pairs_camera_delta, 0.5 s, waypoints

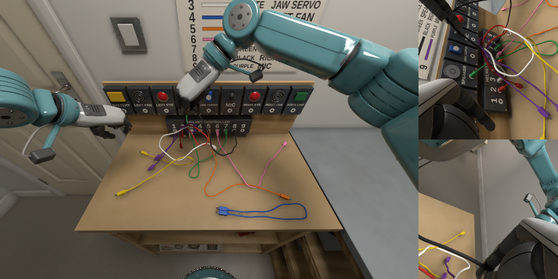R -58 -81 404, -28 41 87, -74 48 -47, 0, tips 12 43 124, 17 50 125, 5 36 71. L -267 -18 431, -24 38 89, -81 42 -40, 11, tips 14 -29 124, 15 -65 125, 6 -43 74. Base. Head 0 46. Camera 494, 0 -70 -72

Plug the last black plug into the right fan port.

R: position x=+0 y=+1 z=-1 thumb thumb_x=+7 thumb_y=+28 thumb_z=-13 index index_x=+4 index_y=-24 index_z=-12 middle middle_x=+0 middle_y=-1 middle_z=+1 | L: position x=-1 y=+0 z=+0 grip=-1 thumb thumb_x=+0 thumb_y=+1 thumb_z=+0 index index_x=+1 index_y=+0 index_z=+0 middle middle_x=+0 middle_y=+0 middle_z=-1 | base forward=+0 left=+0 turn_left=+0.0 | head pan=+0.1 tilt=+0.0
